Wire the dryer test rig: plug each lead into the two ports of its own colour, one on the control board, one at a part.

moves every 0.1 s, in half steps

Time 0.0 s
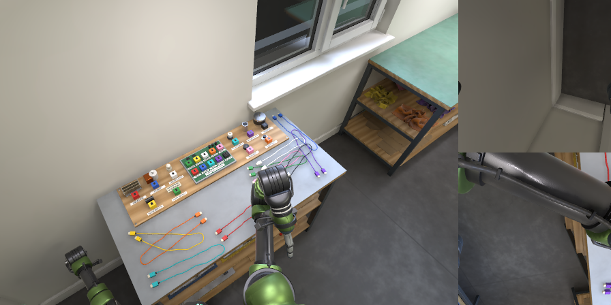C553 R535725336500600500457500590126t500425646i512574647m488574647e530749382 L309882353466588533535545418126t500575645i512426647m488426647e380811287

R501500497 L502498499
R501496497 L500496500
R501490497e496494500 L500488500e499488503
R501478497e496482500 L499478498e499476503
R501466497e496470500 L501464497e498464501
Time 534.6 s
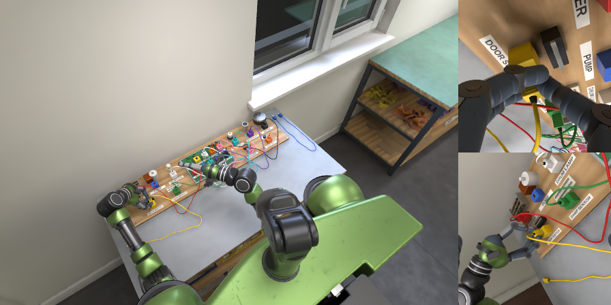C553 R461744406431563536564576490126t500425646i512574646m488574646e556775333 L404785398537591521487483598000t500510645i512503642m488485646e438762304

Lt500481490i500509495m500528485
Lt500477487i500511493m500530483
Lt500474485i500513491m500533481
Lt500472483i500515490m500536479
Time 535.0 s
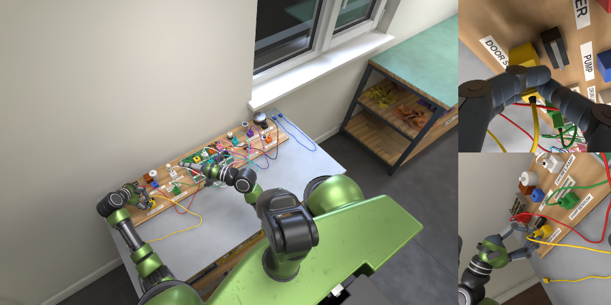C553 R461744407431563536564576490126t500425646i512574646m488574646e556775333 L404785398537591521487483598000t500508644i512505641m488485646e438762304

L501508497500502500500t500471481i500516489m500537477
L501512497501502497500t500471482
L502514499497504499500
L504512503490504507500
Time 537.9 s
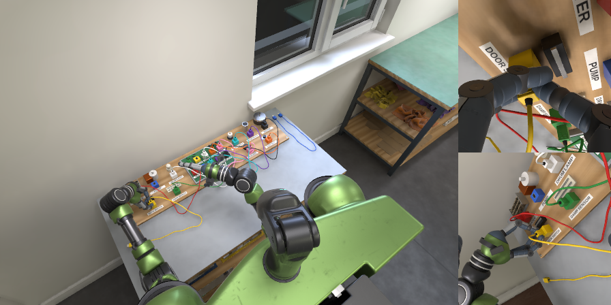C553 R461744407431563536564576490126t500425646i512574646m488574646e556775333 L405788398532594514491488599000t500506641i512506640m488483646e438760307

L501504497t500492496i500504498m500510497
L500504496t500501500i500499500m500499500
Lt500502500i500498500m500498500
Lt500502500i500497500m500497500
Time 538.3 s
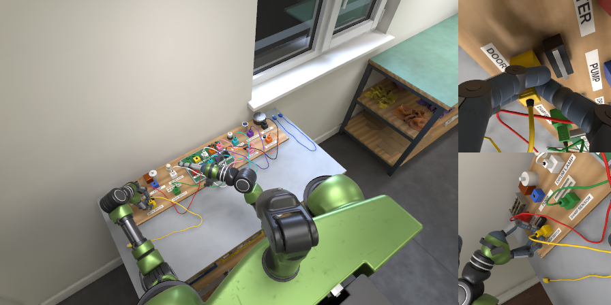C553 R461744407431563536564576490126t500425646i512574646m488574646e556775333 L404788398532594514491488599000t500509642i512504640m488481646e438761307

Lt500502499i500496500m500496500
Lt500507501i500483504m500494500
Lt500509503i500480506m500493501
Lt500509503i500481505m500492501
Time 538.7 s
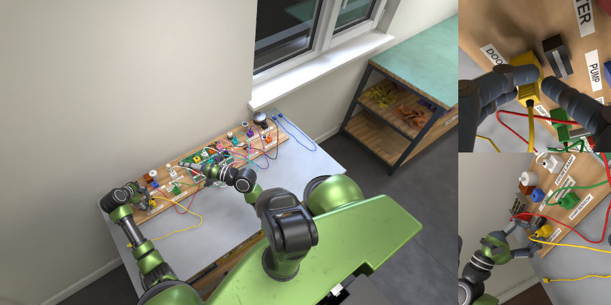C553 R461744407431563536564576489126t500425646i512574646m488574646e556775333 L404788398532594514491488599014t500516644i512493642m488476646e438761306

Li500484505m500496501
Lt500503501i500485505m500503500
Lt500502501i500485505m500506500
Li500485505m500506500
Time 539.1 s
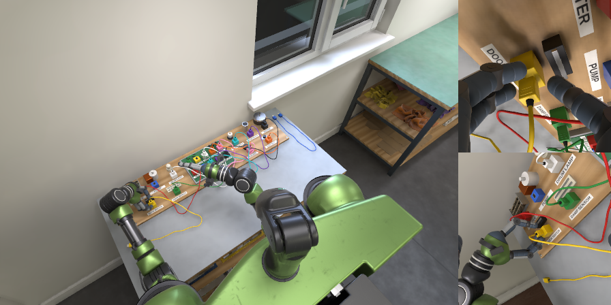C553 R461744407431563536564576490126t500425646i512574646m488574646e556775333 L404788398532594514491488599024t500520645i512480647m488477647e438761306

hold
L501496497i500501500
Li500505499
L500494496i500506498
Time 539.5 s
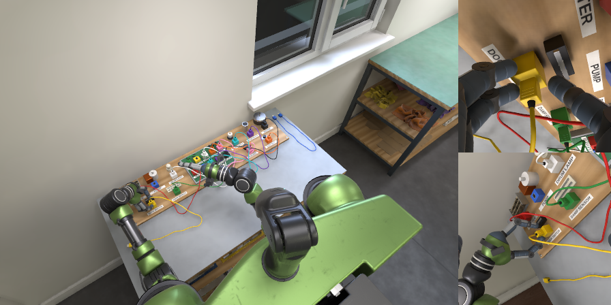C553 R461744407431563536564576490126t500425646i512574646m488574646e556775333 L404788398532594514491488599025t500521646i512477648m488480647e439761306

L501494497
L503494496
L503494496
L503494496
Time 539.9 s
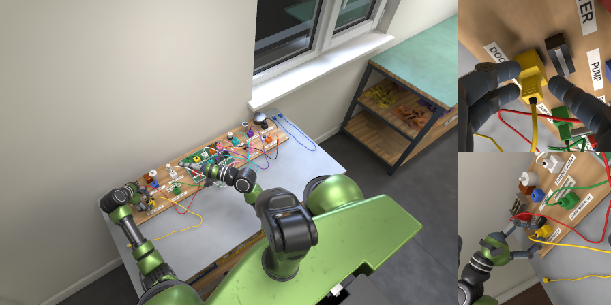C553 R461744407431563536564576489126t500425646i512574646m488574646e556775333 L405787397532594514491488599024t500521646i512480646m488480647e439761306

hold
hold
hold
L499490498
L498482496
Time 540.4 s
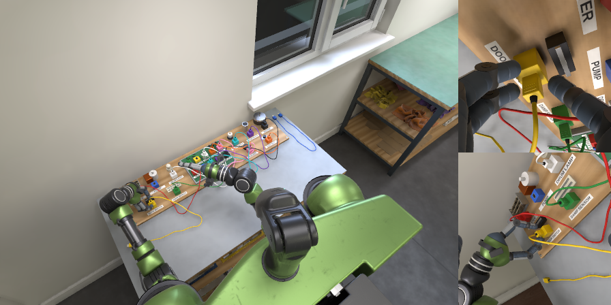C553 R461744407431563536564576489126t500425646i512574646m488574646e556775333 L405787397532594514491488599024t500521646i512480646m488480647e439761306

L496468495
L493458494
L493458494498500510500
L496464491496502524500
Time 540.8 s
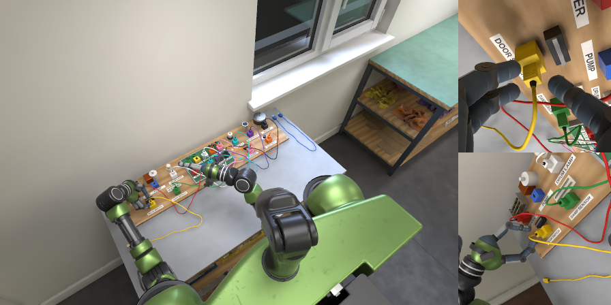C553 R461744407431563536564576490126t500425646i512574646m488574646e556775333 L403781397531594514491488599024t500521646i512480646m488480647e437760307

L499466478493506541500
L500464462491508555500
L499462441488508563500
L498464421488508568500
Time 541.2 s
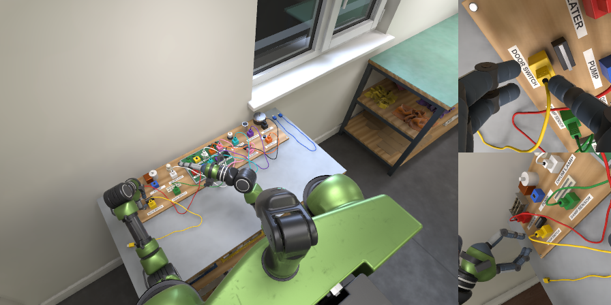C553 R461744407431563536564576489126t500425646i512574646m488574646e556775333 L402775392503600509498491600024t500521646i512480646m488480647e443763306

L496468407488506568500
L497470400488506568500
L494476399485506567500
L492486400483506568500
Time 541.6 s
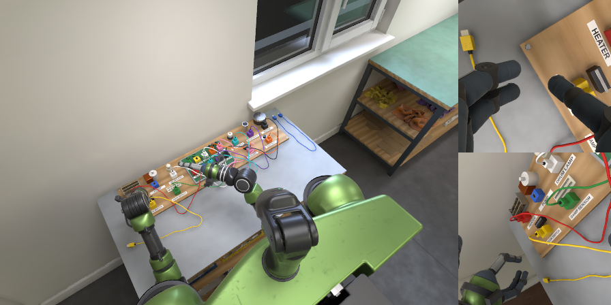C553 R461744407431563536564576490126t500425646i512574646m488574646e556775333 L400770375465594503504498600024t500521646i512480646m488480647e453769295

L488502404481508567500
L484518410481508567500
L482532420481508567500
L482542433482508566500
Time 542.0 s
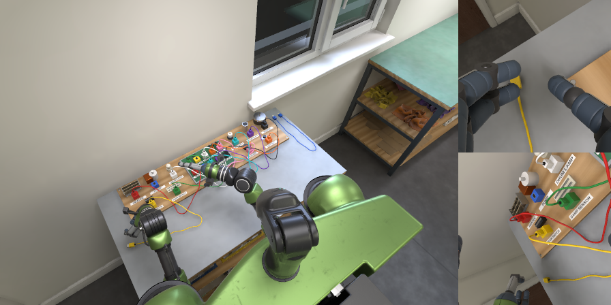C553 R461744407431563536564576489126t500425646i512574646m488574646e556775333 L397772360432573496506511599024t500521646i512480646m488480647e464775278

L486544451483508559500
L490540469485508549500
L496530486488508536500
L499522494492508526500
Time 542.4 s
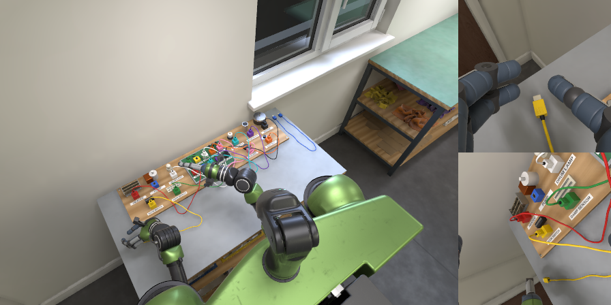C553 R461744407431563536564576490126t500425646i512574646m488574646e556775333 L394778354413549494506522597024t500521646i512480646m488480647e470775263

hold
L501506497
L501502497499500503500
hold
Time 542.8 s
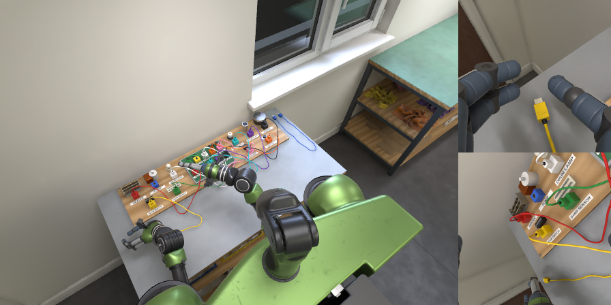C553 R461744407431563536564576490126t500425646i512574646m488574646e556775333 L394780353410543496507524597024t500521646i512480646m488480647e471775261

hold
hold
L499522498
L499546498
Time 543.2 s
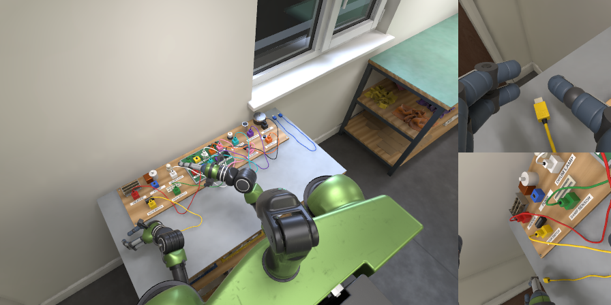C553 R461744407431563536564576489126t500425646i512574646m488574646e556775333 L394782353410542495506524597024t500521646i512480646m488480647e471775260

L499564498
L499568498502502499500
L499560498
L501550497
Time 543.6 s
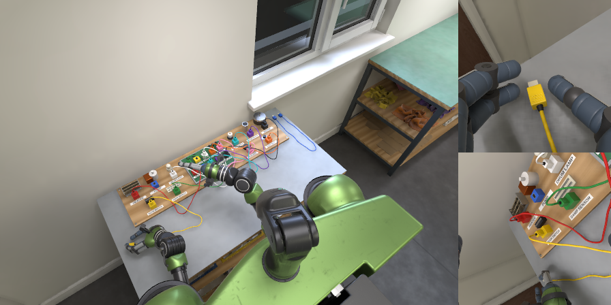C553 R461744407431563536564576489126t500425646i512574646m488574646e556775333 L394792353410543496507524597024t500521646i512480646m488480647e472775258

L501536497
L502526499
L502514499
L502508499
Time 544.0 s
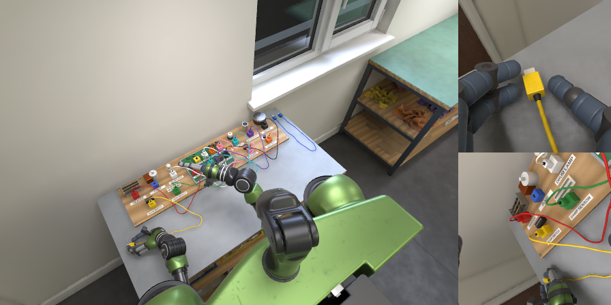C553 R461744407431563536564576489126t500425646i512574646m488574646e556775333 L394797353410543496507524597024t500521646i512480646m488480647e472775257

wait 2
Lt500501500
Lt500495500i500504500m500505500
hold
Lt500495500i500504500m500505500
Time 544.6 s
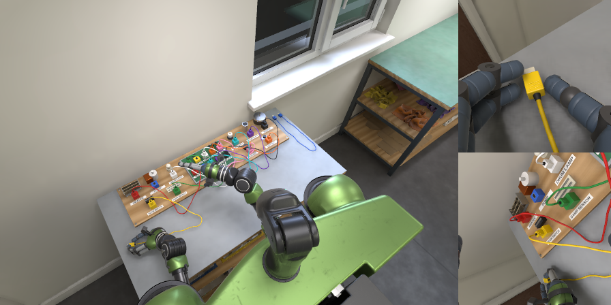C553 R461744407431563536564576490126t500425646i512574646m488574646e556775333 L394797353410543496507524597018t500517646i512483646m488481647e472775257

L499502498500500500500t500495500i500504500m500507499
Lt500495500i500504500m500507499
Lt500495500i500504500m500507499
Lt500495500i500505500m500507499
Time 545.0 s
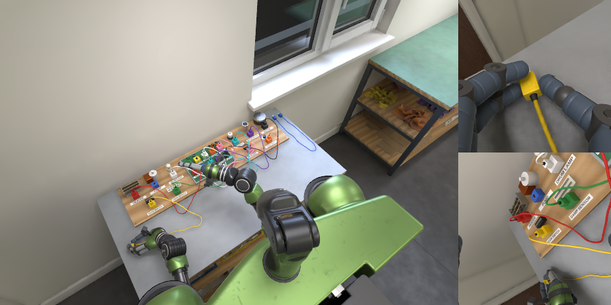C553 R461744407431563536564576489126t500425646i512574646m488574646e556775333 L394797353409542496507524597010t500512646i512487646m488483648e472775257

Lt500500499i500505500m500502499
Lt500501500i500505500
Li500505500
Li500505500
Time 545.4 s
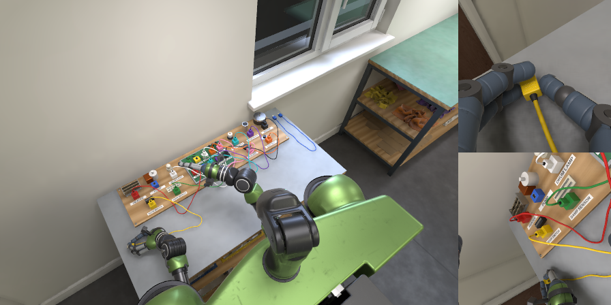C553 R461744407431563536564576489126t500425646i512574646m488574646e556775333 L394797353409542496507524597008t500513646i512492647m488482647e472775258

Lt500493497i500504498m500507498
Lt500478488i500514492m500519492
Lt500467478i500523485m500530485
Lt500468477i500524485m500535482
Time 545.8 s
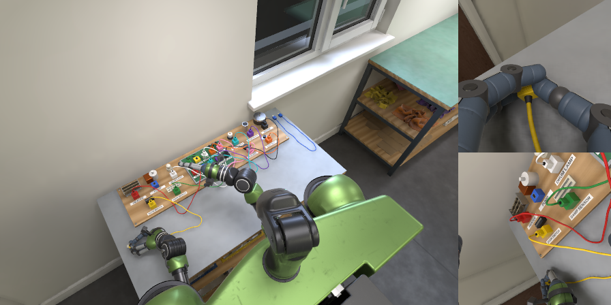C553 R461744407431563536564576489126t500425646i512574646m488574646e556775333 L393797353409542496507524597000t500505642i512502642m488482647e472775257

Lt500472480i500520487m500536480
Lt500473482i500518489
L501502497t500474483i500517489
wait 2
L501488497503498492500
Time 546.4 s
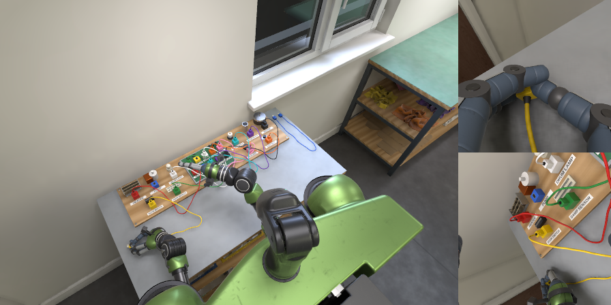C553 R461744407431563536564576489126t500425646i512574646m488574646e556775333 L394797353409542496507524597000t500505641i512503641m488482647e472775257

L503472496505496487500
L505446497509496476500t500474484m500537479
L510430498512496470500t500479488i500513492m500534482
L514420496515496462500t500484492i500509495m500530485
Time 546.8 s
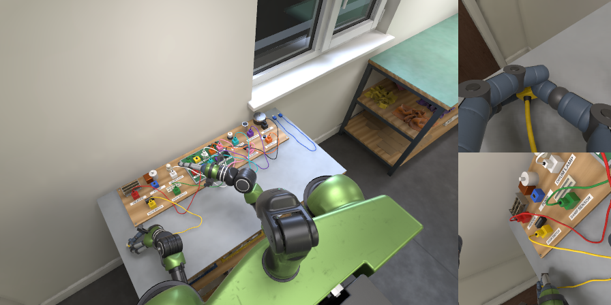C553 R461744407431563536564576489126t500425646i512574646m488574646e556775333 L394790353415553496508519598000t500505642i512503641m488482647e472775259

L514420496516496459500t500489495i500505497m500525488
L512422501514494456500t500493498i500502499m500522490
L510428506513494456500t500492497
L504430514513494456500t500489495i500505497m500523489
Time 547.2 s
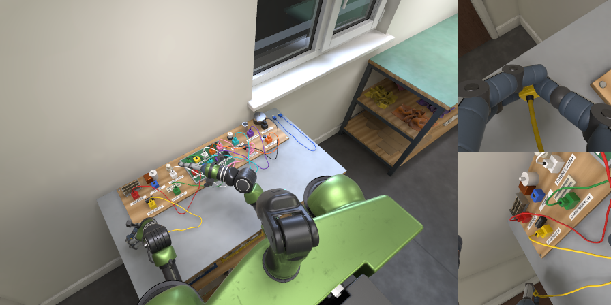C553 R461744407431563536564576490126t500425646i512574646m488574646e556775333 L397778353431572500508508599000t500508643i512501642m488483647e468775267

L501432517512494455500t500489496i500504498m500520491
L499432521510494455500m500521491
L498432523510494455500
L498434523510494455500
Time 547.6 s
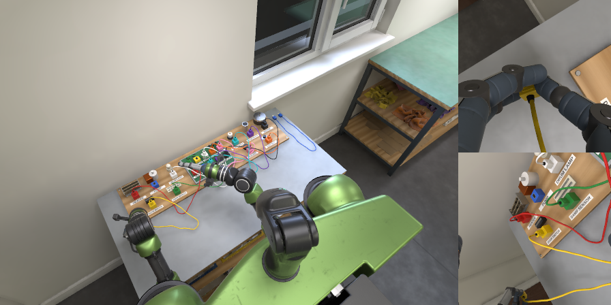C553 R461744407431563536564576489126t500425646i512574646m488574646e556775333 L397767357452588503506500600000t500508644i512501643m488483647e459774282

L495436522512494455500
L495436522510494455500
L495434522510494455500
L495434522510494455500
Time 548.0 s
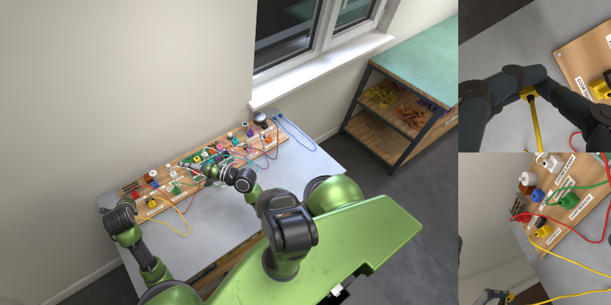C553 R461744407431563536564576490126t500425646i512574646m488574646e556775333 L397757361476597507501493600000t500508644i512501643m488483647e446768295

L495434522510494455500
L496440520507496459500
L497446517505496464500
L497458512504496471500
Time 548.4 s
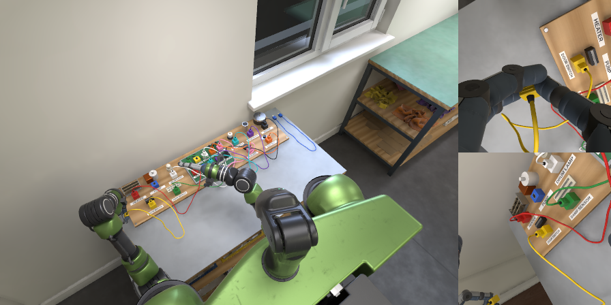C553 R461744407431563536564576490126t500425646i512574646m488574646e556775333 L396747365500599511496489599000t500508644i512501643m488483647e434761303

L500468509506498480500
L500480504503498488500
L501490502502500495500
hold
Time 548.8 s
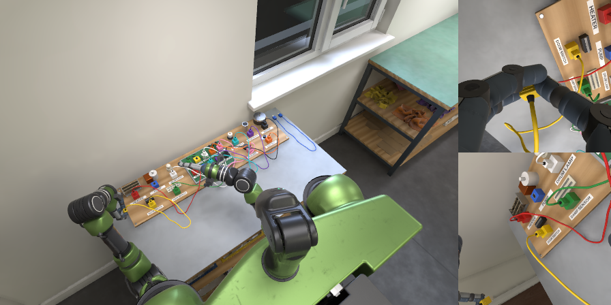C553 R461744407431563536564576490126t500425646i512574646m488574646e556775333 L396743367509599513493487599000t500508644i512501643m488483647e430758305

L502498499
Lm500522490
hold
hold
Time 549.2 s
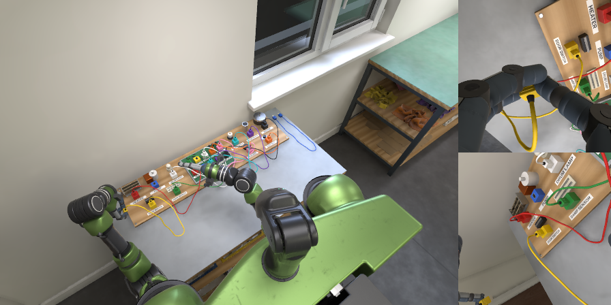C553 R461744407431563536564576490126t500425646i512574646m488574646e556775333 L396742367509599513494487599000t500508644i512501643m488483647e430758305

hold
hold
B500497500
B500489500
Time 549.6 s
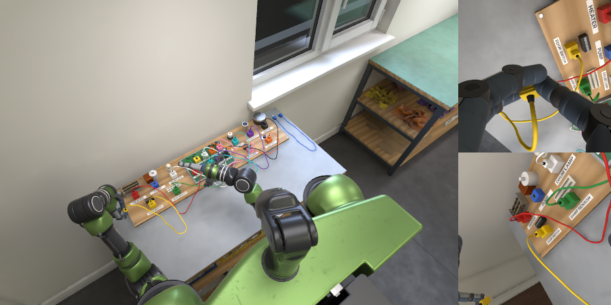C553 R461744407431563536564576490126t500425646i512574646m488574646e556775333 L396743367509599514494487599000t500508644i512501643m488483647e430758305

B500477500
B500464500
B501453500
B501445500
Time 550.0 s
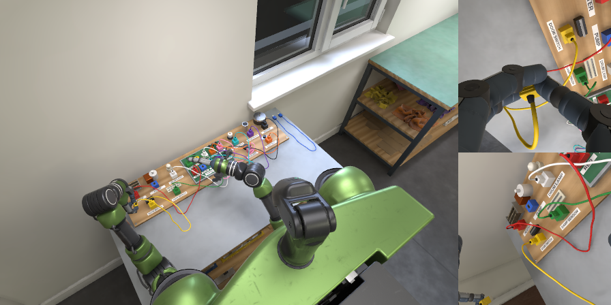C553 R472744414431563536564576490126t500425646i512574646m488574646e568775341 L408743374509599514494487599000t500508644i512501643m488483647e442758313

B501439500
B500435500
B500434500
B500436499
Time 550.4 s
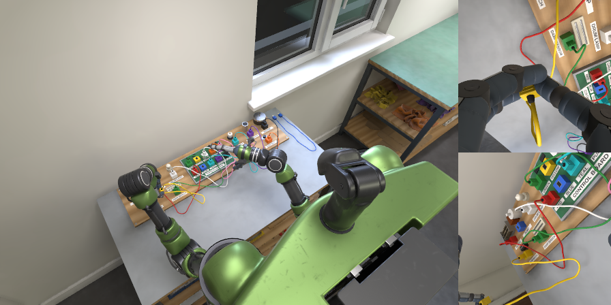C553 R495745430431563536564576489126t500425646i512574646m488574646e590775356 L430743390509599514494487599000t500508644i512501643m488483647e464758328

B501440499
B501445500
B501453500
B500463500
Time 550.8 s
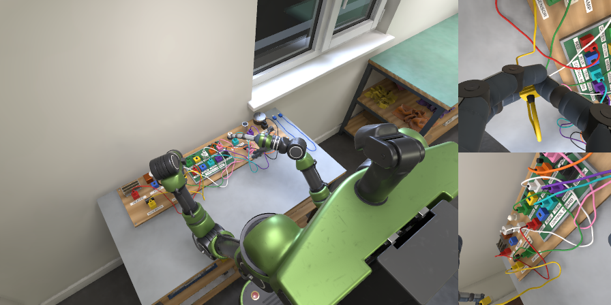C553 R515745444431563536564576489126t500425646i512574646m488574646e609775370 L450742404509599513494487599000t500508644i512501643m488483647e483758342

B500475500
B500487500
hold
hold
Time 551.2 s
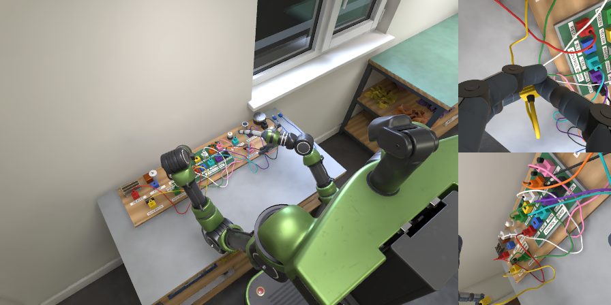C553 R521744448431563536564576489126t500425646i512574646m488574646e615775374 L456742408509599513494487599000t500508644i512501643m488483647e489758346

hold
Lt500490496i500505498m500523489
hold
hold
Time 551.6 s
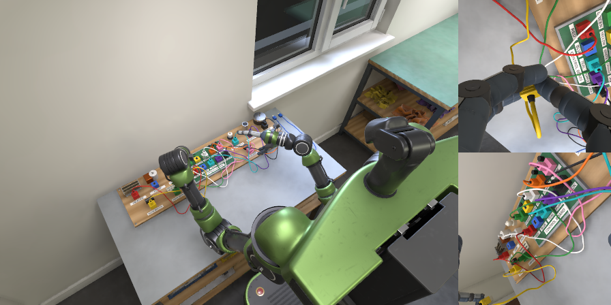C553 R520744448431563536564576489126t500425646i512574646m488574646e615775374 L455743408509599513494487599000t500508644i512502643m488483646e489758346

hold
hold
L500500500
L499506516501500497500
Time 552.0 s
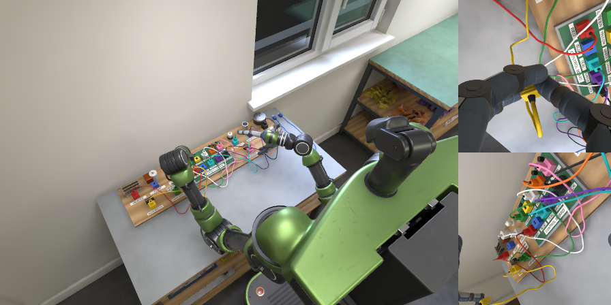C553 R520744448431563536564576489126t500425646i512574646m488574646e615775374 L456743408509599513494487599000t500508645i512502643m488484646e489758346

L497514537503500496500
L492528563503500492500
L489540585504500489500
L485550600507500486500
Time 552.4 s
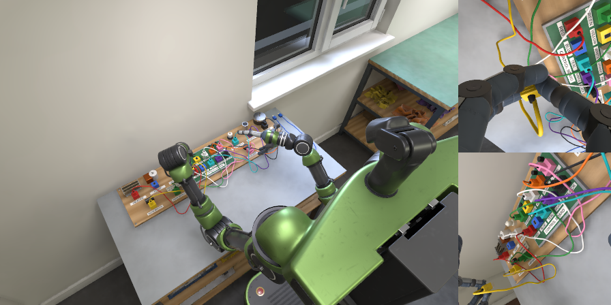C553 R520744448431563536564576489126t500425646i512574646m488574646e615775374 L454747417513598515493486599000t500508645i512502643m488484646e489757348

L485554609507500486500t500484493i500507496m500525488
L485554613509498487500t500481490i500510493m500528485
L488556614509498487500t500477487i500513491m500531483
L488558614509498487500t500474485i500515490m500534481
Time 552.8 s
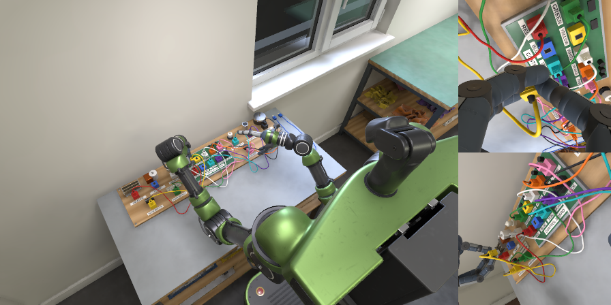C553 R520744448431563536564576489126t500425646i512574646m488574646e615775374 L452756436522596518492483598000t500508644i512504642m488483646e488753354

L487562612508498485500t500472482i500516489m500536479
L486564611509498487500t500470481i500517489m500538478
L487568603508496489500t500471481m500538477
L487570586506496488500i500516489
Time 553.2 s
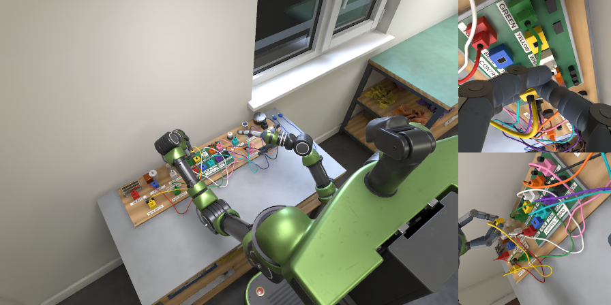C553 R520744448431563536564576489126t500425646i512574646m488574646e615775374 L449767455530593522489480597000t500507644i512505641m488483646e486746361

L489570565503496488500
L492562539500496487500
L494550520497496488500
L497530508
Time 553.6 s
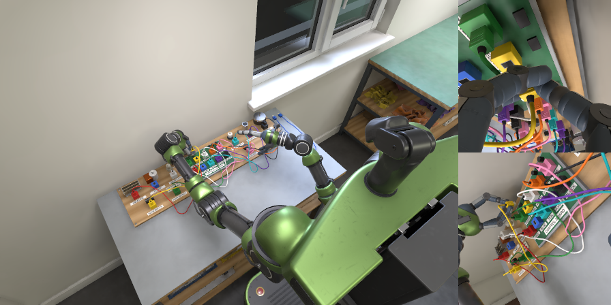C553 R520744448431563536564576489126t500425646i512574646m488574646e615775374 L448778464536590522486482597000t500507644i512505641m488483646e483739366

Lt500476486i500512492m500535480
Lt500476485i500508495m500525490
Lt500481489i500504497m500521492
Lt500485492i500501499m500518494
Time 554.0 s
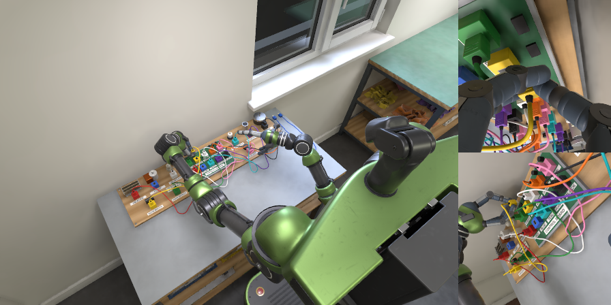C553 R520744448431563536564576489126t500425646i512574646m488574646e615775374 L448780465537590522485482597000t500506643i512504642m488482647e482738367

Lt500486493
hold
L501500497
L499504498497500493500
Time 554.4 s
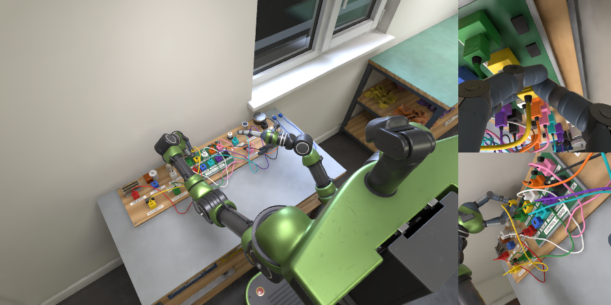C553 R520744448431563536564576489126t500425646i512574646m488574646e615775374 L448780465537590522485482597000t500506643i512502642m488482648e482738367

L499510498493500486500
L506510493493500486500
L514506487
L519502480
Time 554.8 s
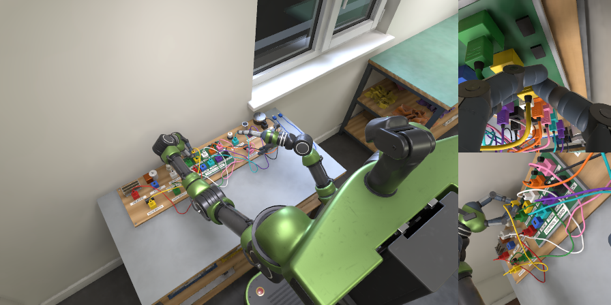C553 R520745448431563536564576489126t500425646i512574646m488574646e615775374 L448782464544588519484487598000t500506643i512502642m488482648e480735368

L522498476
L523498474
L522500472t500484492i500506497m500521492
L522498472t500481489i500508496m500524490
